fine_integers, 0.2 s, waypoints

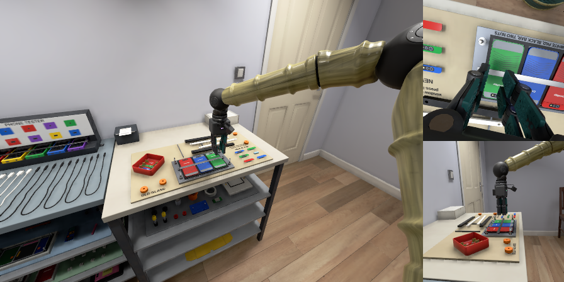R 755 -70 81, 0 0 -100, -27 96 0, 24. Camera 141 -5 475, 87 -4 -50, -5 -100 0
75549,-6962,8127,-4208,31090,57,2433

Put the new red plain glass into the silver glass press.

75356,-10929,8127,1938,31363,-5,2435
